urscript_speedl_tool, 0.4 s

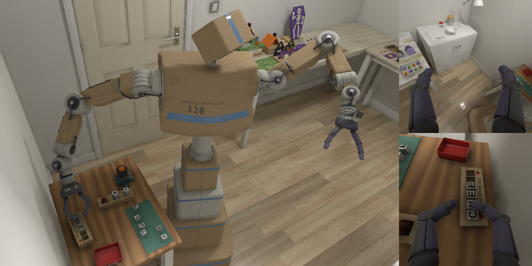R -433 1177 749, 37 69 -62, -84 -3 -54, 27, tips 0 -24 146, 0 19 143. L 604 774 815, -20 50 -84, -97 -23 10, 126, tips 0 75 146, 0 -74 147. Base. Camera 1229, 5 66 75, 100 -7 0

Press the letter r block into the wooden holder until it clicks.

speedl(in_tool([0.065, -0.060, -0.042, -0.06, -0.03, 0.06]), a=5) # right
rq_move(177) # right
set_thumb([0.000, 0.000, 0.000]) # right
set_index([0.000, 0.006, 0.002]) # right
speedl(in_tool([0.003, 0.006, 0.007, 0.00, 0.00, 0.00]), a=5) # left
rq_move(0) # left
set_thumb([0.000, 0.000, 0.000]) # left
set_index([0.000, 0.000, 0.000]) # left
set_base([0.000, 0.000, 0.000])
